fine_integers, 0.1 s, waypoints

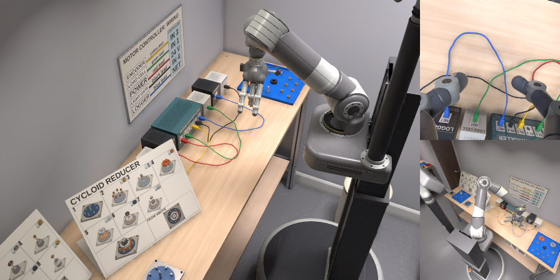R 420 -229 174, 1 1 -100, -2 100 1, 60, tips 0 -43 176, 30 125 157, 0 41 178, -30 125 157. Camera 126 1300 1346, 23 -70 -68, -96 -30 -1
42007,-22885,17447,-245,31360,90,6011,0,-4273,17582,3034,12467,15686,0,4068,17826,-3034,12450,15667

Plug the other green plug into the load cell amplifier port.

done
